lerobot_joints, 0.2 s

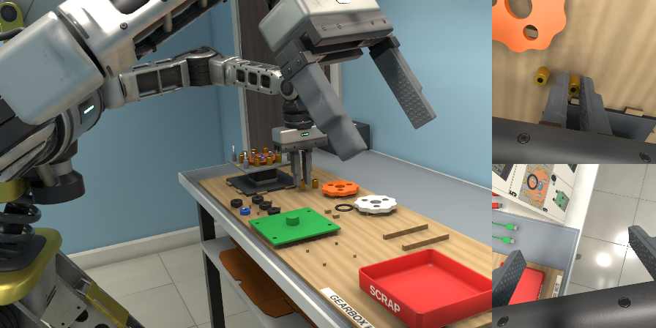R joints 126 70 -96 88 -110 102 -123, 470 -514 289, 37 -41 -83, -74 -67 0, 110. L joints 97 29 -103 81 97 -82 -23, 514 142 37, 0 0 -100, -96 -28 0, 13. Torso joints 302. Base. Camera 328 -906 378, 6 96 -27, 99 -9 -8
{"right_j1.pos": 125.8, "right_j2.pos": 70.1, "right_j3.pos": -96.1, "right_j4.pos": 87.7, "right_j5.pos": -109.8, "right_j6.pos": 101.8, "right_j7.pos": -123.4, "right_grip.pos": 100, "left_j1.pos": 96.9, "left_j2.pos": 29.1, "left_j3.pos": -102.6, "left_j4.pos": 80.9, "left_j5.pos": 97.5, "left_j6.pos": -82.0, "left_j7.pos": -22.9, "left_grip.pos": 12, "t1.pos": 301.9, "forward.pos": 0.0, "left.pos": 0.0, "turn_left.pos": 0.0}

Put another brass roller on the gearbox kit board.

{"right_j1.pos": 125.8, "right_j2.pos": 70.1, "right_j3.pos": -96.1, "right_j4.pos": 87.7, "right_j5.pos": -109.8, "right_j6.pos": 101.8, "right_j7.pos": -123.3, "right_grip.pos": 100, "left_j1.pos": 96.3, "left_j2.pos": 29.1, "left_j3.pos": -102.7, "left_j4.pos": 80.9, "left_j5.pos": 97.0, "left_j6.pos": -81.5, "left_j7.pos": -22.8, "left_grip.pos": 0, "t1.pos": 301.9, "forward.pos": 0.0, "left.pos": 0.0, "turn_left.pos": 0.0}
